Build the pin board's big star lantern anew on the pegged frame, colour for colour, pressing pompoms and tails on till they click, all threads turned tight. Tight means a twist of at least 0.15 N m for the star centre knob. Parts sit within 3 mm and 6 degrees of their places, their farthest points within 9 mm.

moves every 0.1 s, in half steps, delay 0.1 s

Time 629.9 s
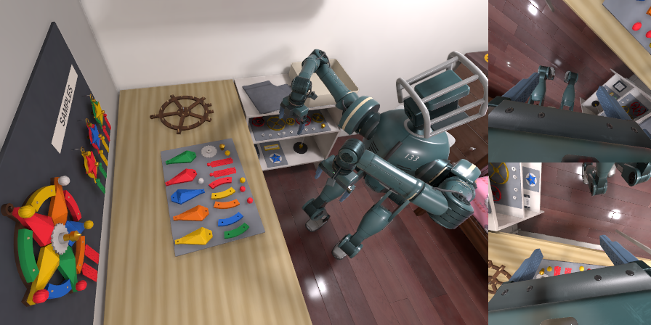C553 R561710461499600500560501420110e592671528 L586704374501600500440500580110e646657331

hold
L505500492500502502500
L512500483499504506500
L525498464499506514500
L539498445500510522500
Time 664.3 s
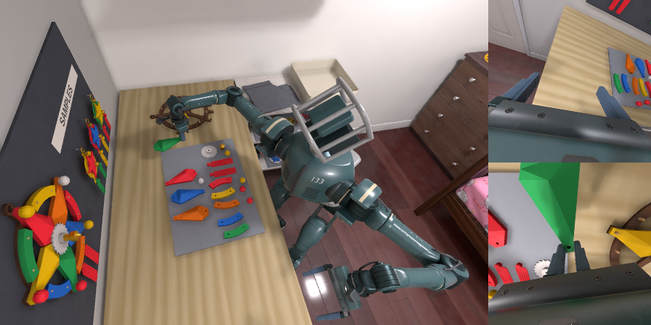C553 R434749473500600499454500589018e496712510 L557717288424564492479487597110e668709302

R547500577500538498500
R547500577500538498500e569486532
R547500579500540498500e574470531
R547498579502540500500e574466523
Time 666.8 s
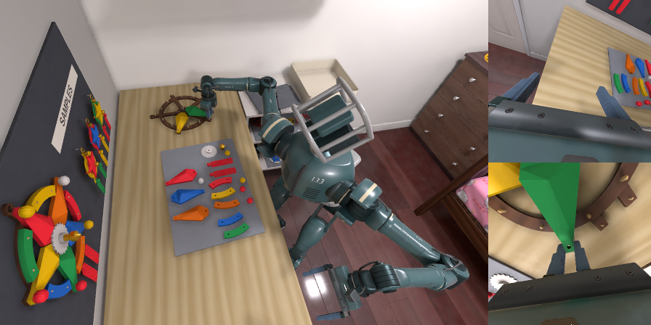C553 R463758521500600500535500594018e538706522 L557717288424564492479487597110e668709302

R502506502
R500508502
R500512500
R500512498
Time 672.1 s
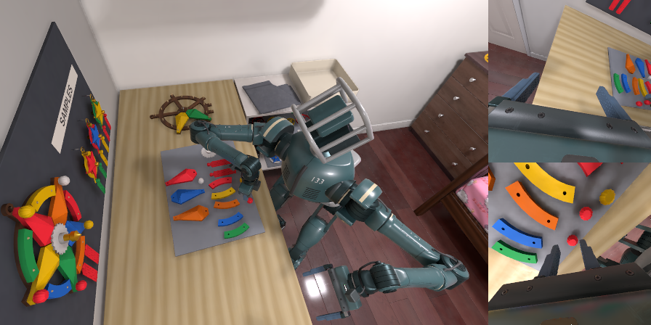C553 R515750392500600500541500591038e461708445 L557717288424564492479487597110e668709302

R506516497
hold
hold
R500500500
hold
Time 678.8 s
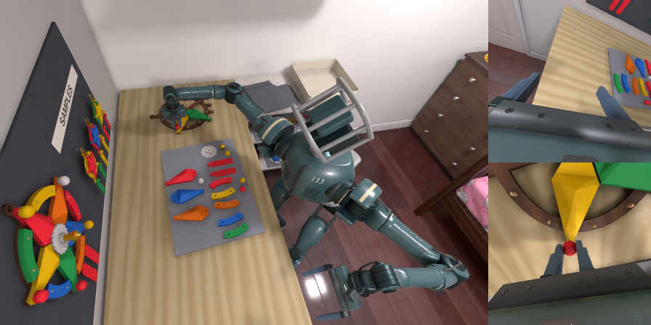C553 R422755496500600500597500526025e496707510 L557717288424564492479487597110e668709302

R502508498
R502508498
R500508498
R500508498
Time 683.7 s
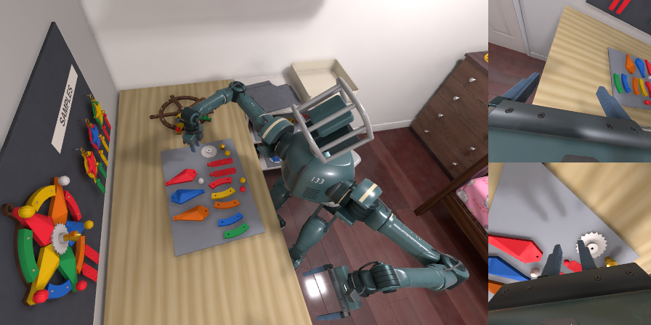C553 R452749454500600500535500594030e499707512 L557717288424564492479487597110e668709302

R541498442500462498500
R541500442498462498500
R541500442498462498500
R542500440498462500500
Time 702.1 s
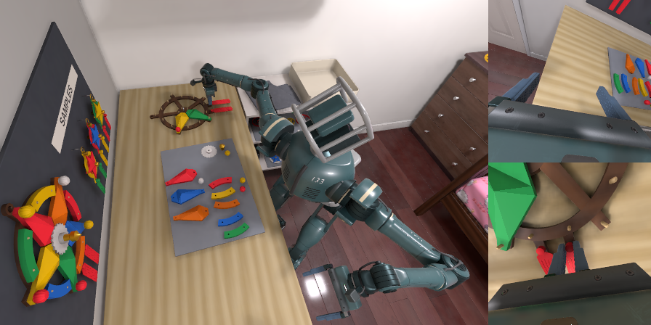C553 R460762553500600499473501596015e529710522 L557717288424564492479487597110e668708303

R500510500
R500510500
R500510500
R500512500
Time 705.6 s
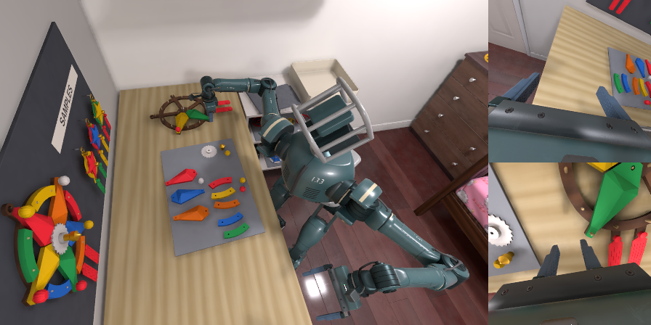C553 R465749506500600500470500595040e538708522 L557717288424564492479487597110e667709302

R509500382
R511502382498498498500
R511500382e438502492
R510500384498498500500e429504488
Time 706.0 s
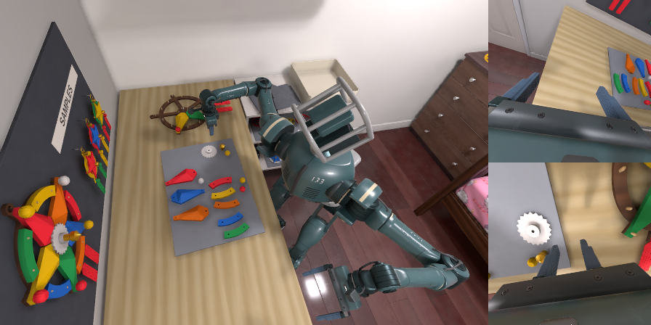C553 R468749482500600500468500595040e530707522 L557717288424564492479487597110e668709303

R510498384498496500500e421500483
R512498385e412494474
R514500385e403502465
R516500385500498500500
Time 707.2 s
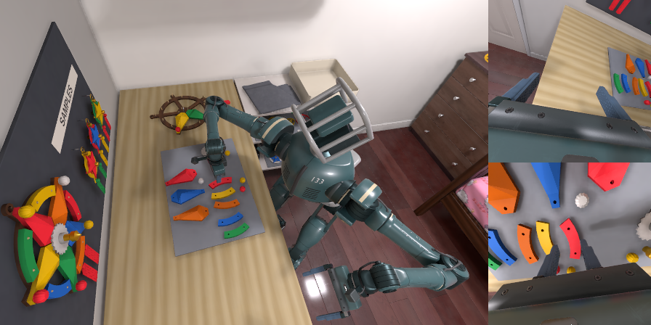C553 R480749411500600500464500593040e472710484 L557717288424564492479487597110e667709302

R536500391498496500500e455496373
R538500391
R538500391
R535502397500498502500
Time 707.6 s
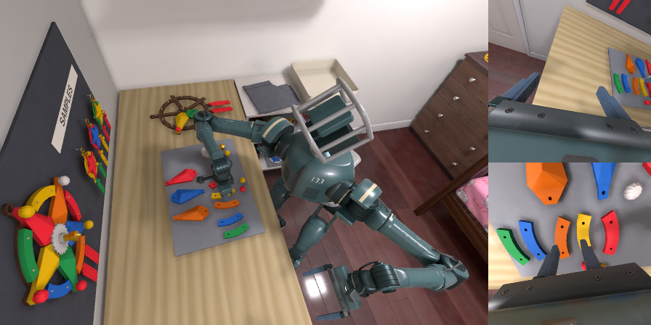C553 R488749389501600500462501592040e462710458 L557717288424564492479487597110e667709302

R530508408
R522514432
R514522461498498500500
R505520486
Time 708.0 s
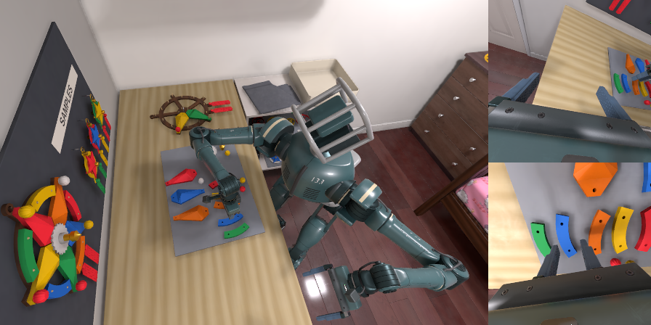C553 R495750370500600500461500592040e461710436 L557717287424564492479487597110e667709302

hold
R500502500
R500500500500500500500
hold
hold
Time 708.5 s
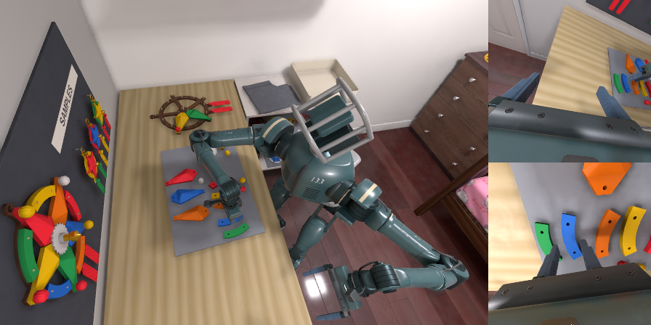C553 R495753368500600500460501592040e462711435 L557717288424564492479487597110e667709302

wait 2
R500510500
R502524500
R504540500500502500500
R504548500
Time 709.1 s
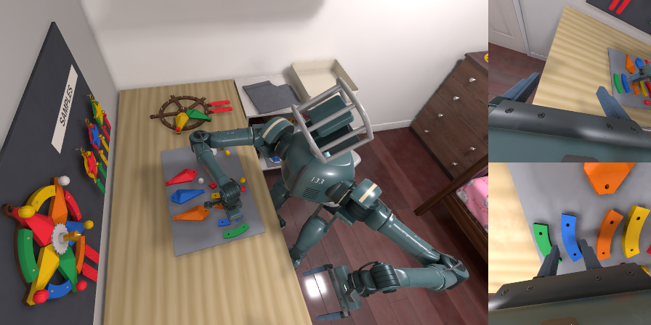C553 R496756368500600499460501592040e462712435 L557717288424564492479487597110e667709302

R502544500
R500532500
R500520500
R500510500
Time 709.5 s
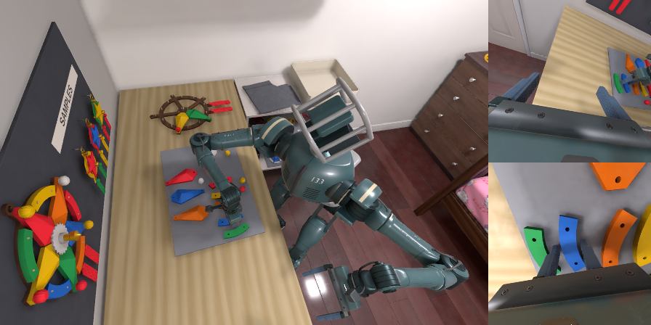C553 R496764368500600499461501592040e462717435 L557717288424564492479487597110e667709302

R500504500
hold
hold
R500504500500500500460
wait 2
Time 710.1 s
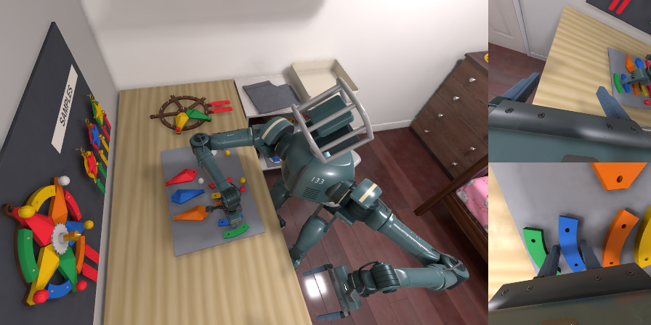C553 R496764368500600499461501592036e462717435 L557717288424564492479487597110e667709302

hold
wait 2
R500496500
R500484500
R500460500
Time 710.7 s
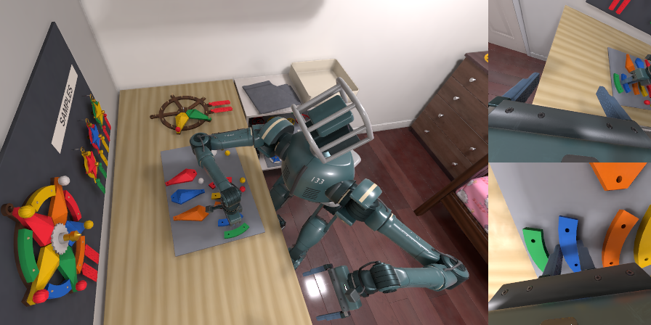C553 R496764368500600499461501592028e462717435 L557717288424564492479487597110e668709302

R498434504
R490430525
R479446558500498498500
R468470589e497482598
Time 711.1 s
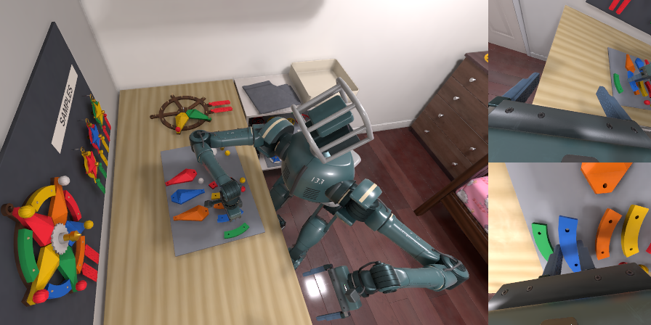C553 R495753370500600499461501592028e461712436 L557717287424564492479487597110e667709302

R461488603500496498500
R458498609
R458502609502496500500
R460500609500496500500
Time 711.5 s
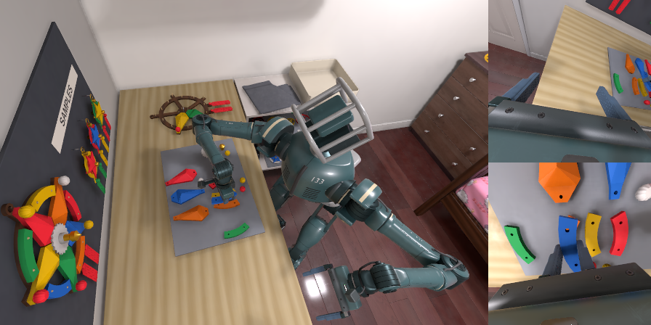C553 R487749390501600499459501591028e462710460 L557717288424564492479487597110e668709302

R460500609500496500500
R458500609500496500500
R458500609
R458500609500496500500
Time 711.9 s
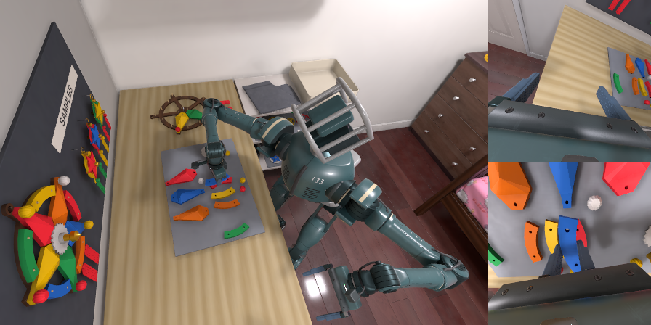C553 R479749412501600499456501590028e473710487 L557717288424564492479487597110e668709302

R458500609
R456500608502496502500
R458502611502496502500e586494566
R458502611500496500500
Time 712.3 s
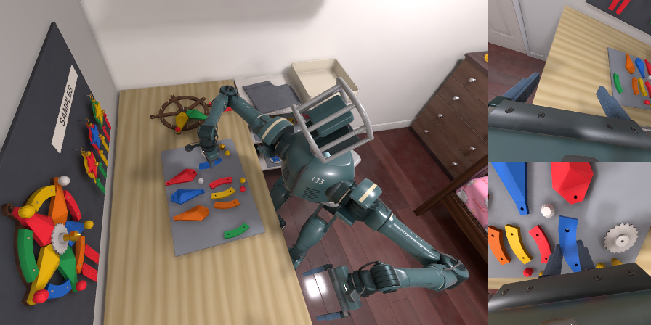C553 R470749435501600499454501589028e491707506 L557717288424564492479487597110e668709302

R458500609500496500500
R458500609500496500500
R460500609502496502500e558502525
R460502611502496502500
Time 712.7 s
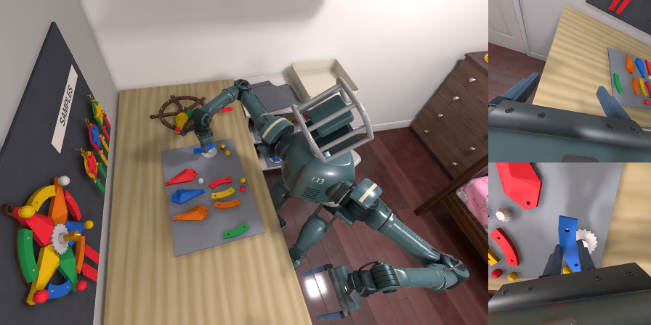C553 R461750457501600499452502588028e508706516 L557717288424564492479487597110e668709302

R458502609502496502500
R458500609500496500500
R458500609500494500500
R460502611e510502503
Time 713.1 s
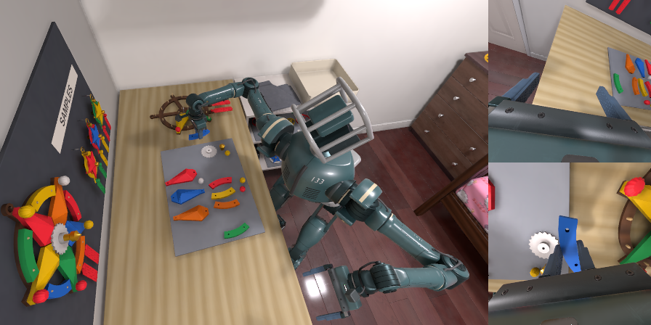C553 R452750480501600499450501586028e516706519 L557717288424564492479487597110e668709302

R460502609502496502500e498506500
R463512597502496502500
R471530578
R481542551502498500500
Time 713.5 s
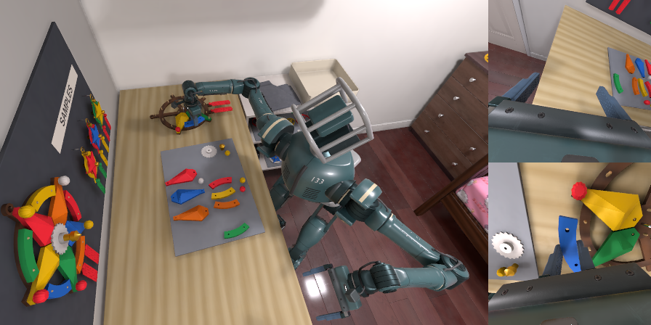C553 R444751501500600498447502585028e517706519 L557717288424564492479487597110e668709302

R490540521
R496528504
hold
hold
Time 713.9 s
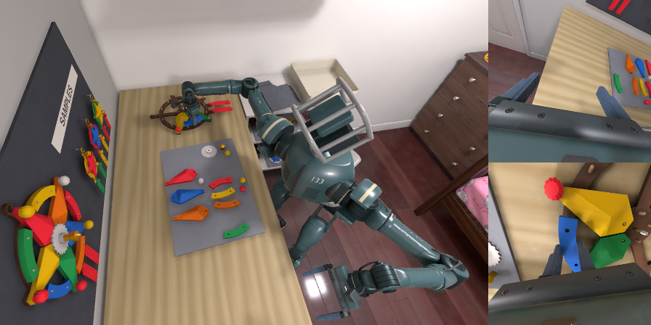C553 R441758508500600499446501584028e516706519 L557717288424564492479487597110e668709302

hold
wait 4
R502502500
R502506500
R502508500
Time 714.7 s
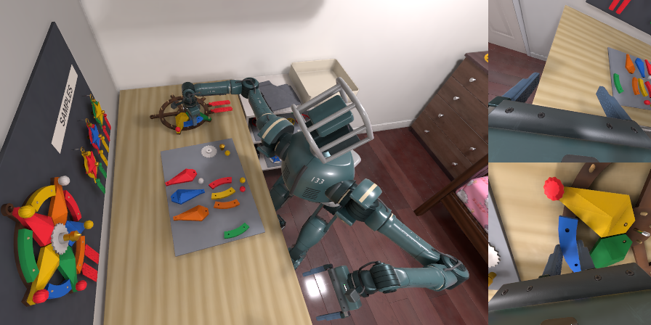C553 R442759508500600499446501584028e516706519 L557717288424564492479487597110e668709302

R502508500502500500500
R504508500
R502508500
R500508500
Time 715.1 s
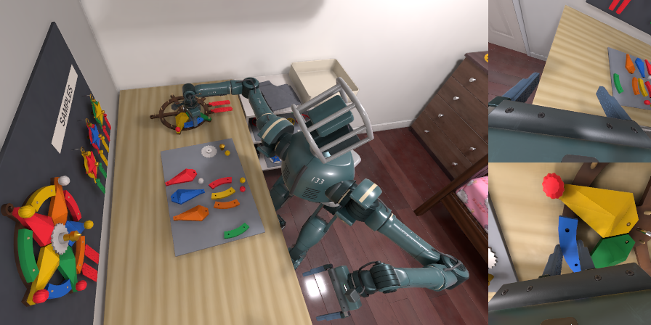C553 R442761508500600500446500584028e517706519 L557717288424564492479487597110e668709302

R500508500
R502510500
R502512500
R500514500
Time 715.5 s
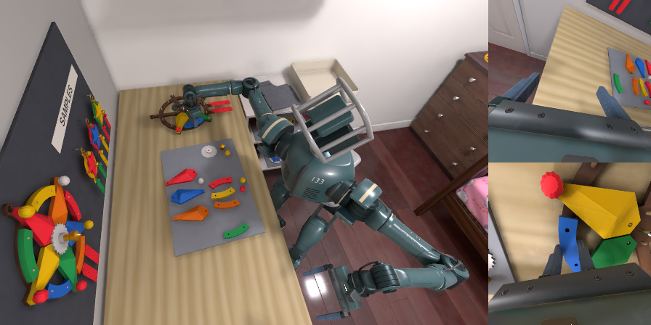C553 R442762508500600500446500584028e517706519 L557717288424564492479487597110e668709302

R500514500
R502514500
R502512500
R502510500
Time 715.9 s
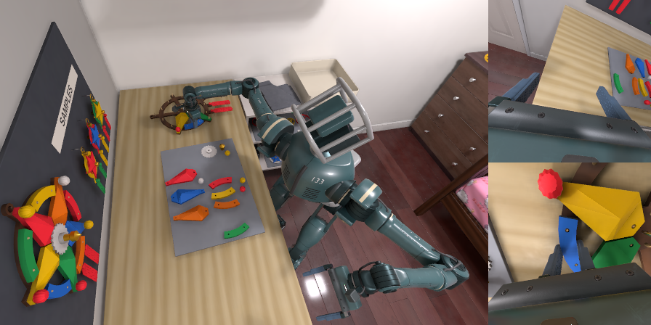C553 R442764508500600500446500584028e517706519 L557717287424564492479487597110e668709302

R502506500
R502504500e498506500
Re498506500
hold
hold
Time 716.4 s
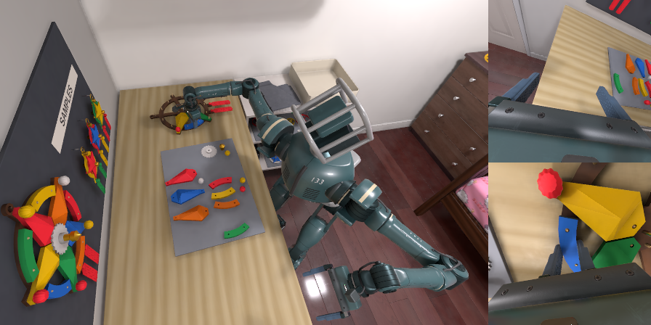C553 R442764508500600500446500584028e517707519 L557717288424564492479487597110e667709302

hold
R502502500500500498512
hold
R502500500
R500494498
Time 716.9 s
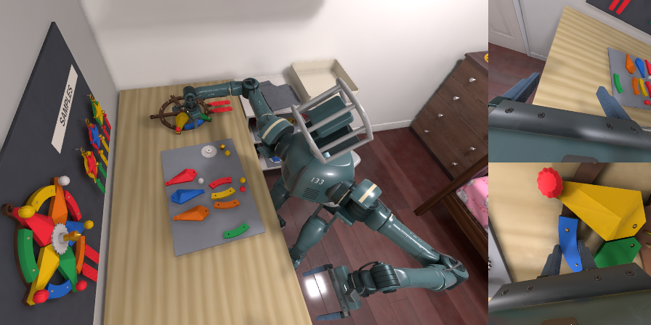C553 R442764508500600500446500584036e517707519 L557717288424564492479487597110e667709302

R498486500
R498476498
R500450496
R505432486e500496500
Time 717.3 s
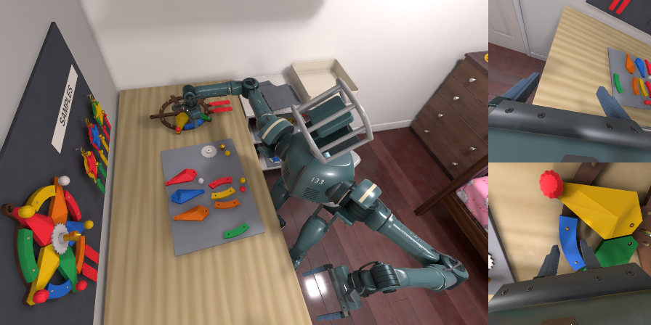C553 R442762508501600500446500584040e516706519 L557717288424564492479487597110e667709302

R516438455498504500500e508502503
R529460422498508500500
R537482401500510500500
R542496393500512500500
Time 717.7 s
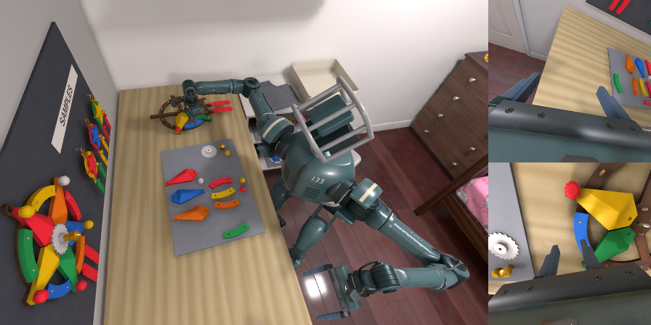C553 R445750499500600499448501586040e517706520 L557717288424564492479487597110e668708303

R542500389498512500500e492504497
R542500389498510498500e480506494
R542500387498510498500e471506491
R542498387500510500500e463502489
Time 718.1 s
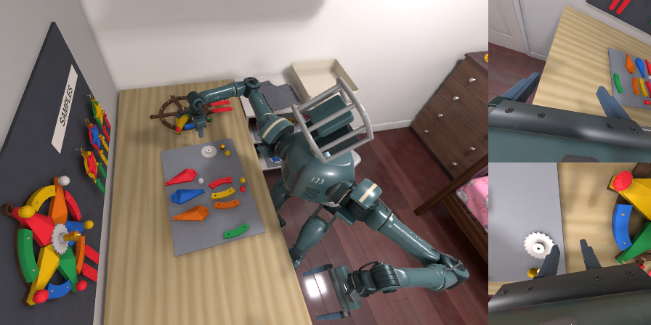C553 R454749478500600500455500590040e516706519 L557717288424564492479487597110e668709302

R544500390500510500500e451502482
R544500390498510498500e444500477
R542500389498512498500e432502470
R542500389498512498500e422504457
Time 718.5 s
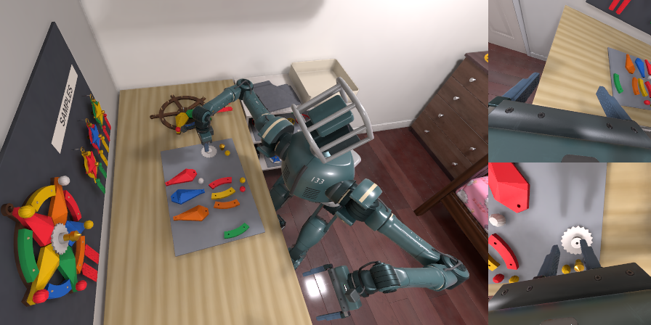C553 R464749455500600500462500592040e507706516 L557717288424564492479487597110e668709302

R542498389500512500500e414506448
R544500392500512500500e409510436
R544500392500510500500
R544500392500510498500
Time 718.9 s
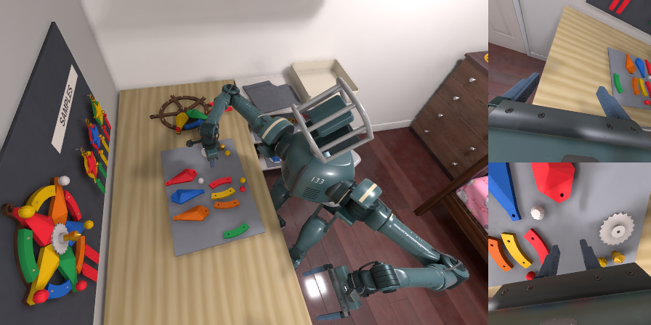C553 R473749432500600500470500595040e489707505 L557717288424564492479487597110e668709302

R544500392500512498500
R544500392500512500500
R544500392498512500500e433502377
R542500391498510500500
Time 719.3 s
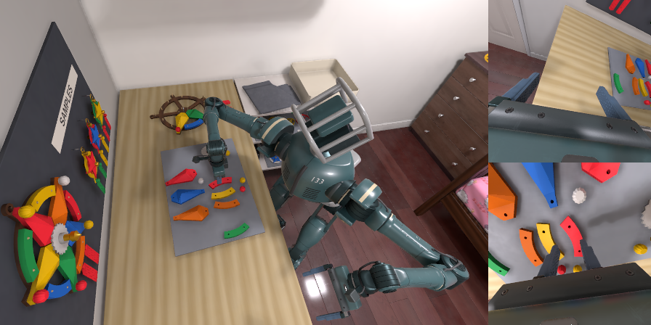C553 R482749410500600500477500597040e471710483 L557717288424564492479487597110e667709302

R539504401500510500500
R534510417500508500500
R523518448500506500500
R510522475
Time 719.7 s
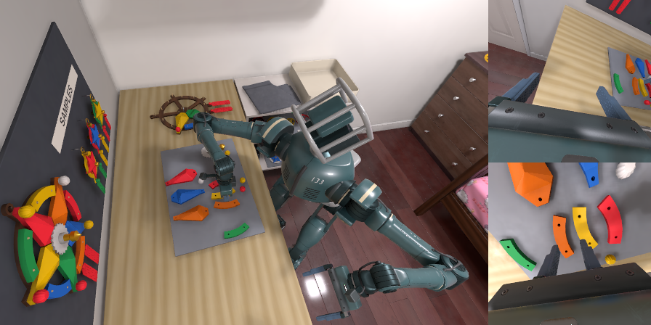C553 R490750390500600500484500599040e462711458 L557717287424564492479487597110e667709302

R503516492
hold
hold
hold
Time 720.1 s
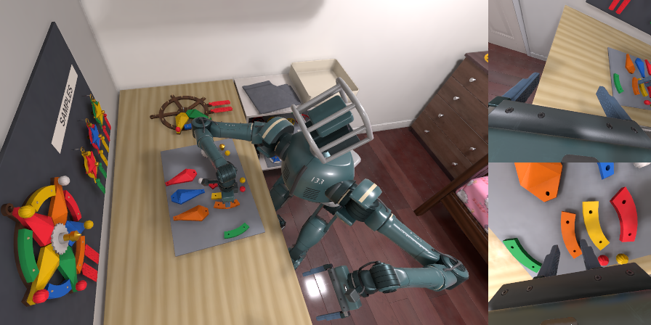C553 R491753386500600500485500599040e462712454 L557717288424564492479487597110e667709302

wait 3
R500512500
R500526500
R498540500
R498546500
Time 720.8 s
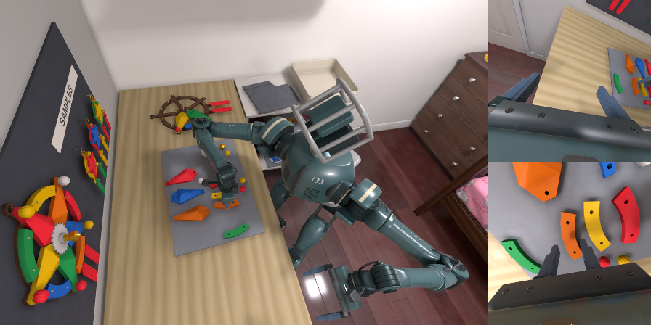C553 R491755386500600500485500599040e462713455 L557717288424564492479487597110e667709302

R500542500
R500534502
R500520500
R500510500
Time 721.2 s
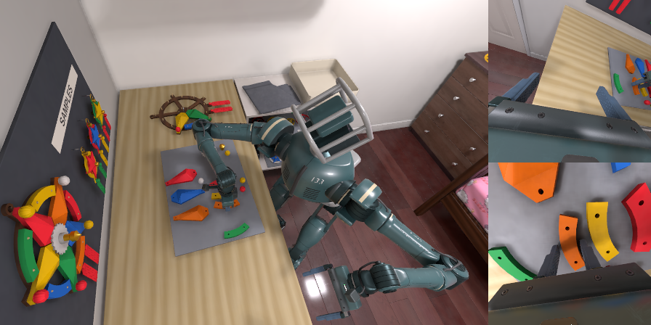C553 R491763386500600500485500599040e462717456 L557717288424564492479487597110e667709302

hold
hold
R500504500500500500461
hold
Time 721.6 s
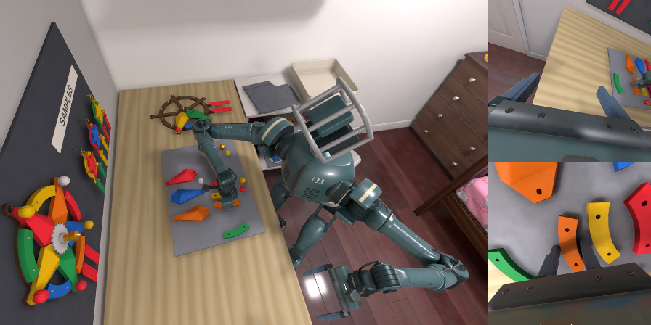C553 R491764386500600499485501599039e462717456 L557717288424564492479487597110e667709302

hold
hold
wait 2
R500498500
R500486500
